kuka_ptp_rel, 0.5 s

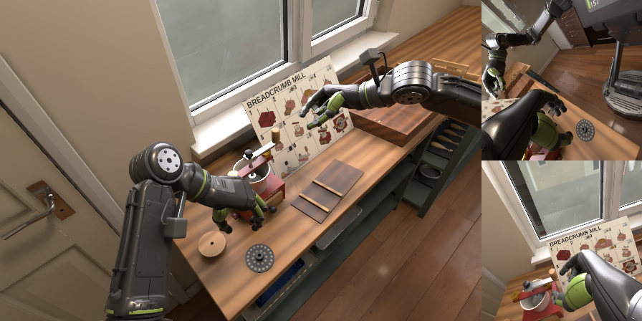R joints 63 60 -45 111 56 -61 94, 578 -231 295, 39 67 -63, 86 -50 -1, 20, tips 15 22 124, 15 71 125, 7 43 74, -10 41 66, -22 40 59. L joints 80 22 -58 70 106 -99 -65, 498 62 226, 1 0 -100, 46 89 0, 39, tips 14 -20 125, 24 -73 126, 6 -74 125, -10 -40 66, -21 -39 59. Torso joints 420. Base. Camera 236 195 682, 62 -38 -69, -62 -77 -13

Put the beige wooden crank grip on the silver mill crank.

END
